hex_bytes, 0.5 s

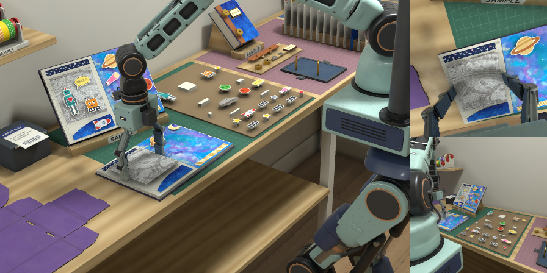R -195 894 1462, 1 100 0, 60 -1 80, 119. Base. Camera 917, -2 49 87, 100 4 0

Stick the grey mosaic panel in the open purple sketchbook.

7FD8027D6800800800078800800800
